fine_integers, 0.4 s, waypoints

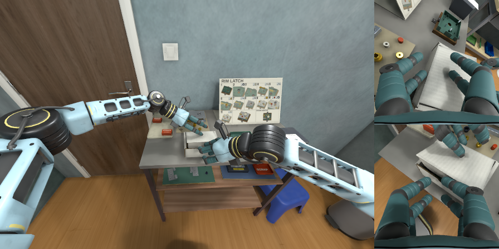R 456 -20 68, 45 55 -70, 74 -67 -6, 16, tips 19 -16 131, 19 15 131, -19 16 131, -19 -16 132. L 576 12 79, 11 -80 -59, -81 -42 42, 45, tips 19 31 131, 19 -30 131, -19 -26 130, -19 31 130. Base. Camera 138 11 429, 79 10 -61, 13 -99 0
45556,-2044,6837,-23959,-10197,-9632,1570,1860,-1642,13108,1857,1548,13120,-1857,1575,13090,-1857,-1586,13151,57575,1244,7861,20541,-9828,6356,4490,1864,3061,13121,1857,-3049,13127,-1857,-2646,13038,-1857,3130,13041,0,0,0

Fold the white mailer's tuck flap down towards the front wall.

48240,-6410,10949,-23956,-5838,-10041,2092,1870,-1623,13145,1857,1947,13162,-1857,1585,13085,-1857,-1574,13154,57176,972,6642,21305,-11429,6037,4499,1863,3095,13102,1857,-3083,13118,-1857,-2972,13109,-1857,2861,13172,-5,3,1
